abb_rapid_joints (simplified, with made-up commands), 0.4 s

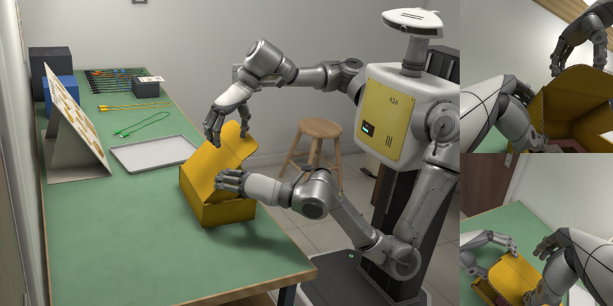R joints 83 30 -51 102 58 -101 69, 663 27 1026, -7 -1 -100, 98 17 -7, 70, tips 12 8 134, 25 93 136, 7 94 135, -11 94 131. L joints 23 14 -7 119 44 -51 34, 674 84 921, 29 -84 -45, -86 -2 -50, 57, tips 13 -16 133, 26 -86 135, 7 -90 135, -10 -93 132. Torso joints 589. Base. Camera 1099 1002 1510, -37 -82 -44, -92 38 7
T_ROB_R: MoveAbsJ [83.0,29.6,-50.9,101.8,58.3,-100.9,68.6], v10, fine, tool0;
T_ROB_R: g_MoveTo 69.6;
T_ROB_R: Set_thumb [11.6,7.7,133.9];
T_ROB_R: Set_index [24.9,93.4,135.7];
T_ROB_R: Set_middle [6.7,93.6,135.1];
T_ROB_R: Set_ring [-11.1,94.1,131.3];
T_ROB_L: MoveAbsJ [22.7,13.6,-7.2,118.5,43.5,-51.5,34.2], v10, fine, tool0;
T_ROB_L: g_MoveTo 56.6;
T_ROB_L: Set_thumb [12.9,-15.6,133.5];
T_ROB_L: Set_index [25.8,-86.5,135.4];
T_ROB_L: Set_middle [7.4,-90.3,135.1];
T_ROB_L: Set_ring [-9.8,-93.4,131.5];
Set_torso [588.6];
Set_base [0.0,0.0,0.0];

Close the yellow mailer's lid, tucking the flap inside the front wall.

T_ROB_R: MoveAbsJ [82.0,29.8,-51.1,103.8,57.8,-101.3,69.7], v30, fine, tool0;
T_ROB_R: g_MoveTo 72.9;
T_ROB_R: Set_thumb [10.7,4.6,133.8];
T_ROB_R: Set_index [24.9,93.5,135.6];
T_ROB_R: Set_middle [6.6,93.7,135.1];
T_ROB_R: Set_ring [-11.1,94.2,131.3];
T_ROB_L: MoveAbsJ [23.0,13.9,-7.2,118.3,43.8,-52.2,34.6], v10, fine, tool0;
T_ROB_L: g_MoveTo 41.7;
T_ROB_L: Set_thumb [6.9,-31.6,131.5];
T_ROB_L: Set_index [24.5,-77.2,134.4];
T_ROB_L: Set_middle [6.6,-80.1,133.7];
T_ROB_L: Set_ring [-9.8,-89.4,131.5];
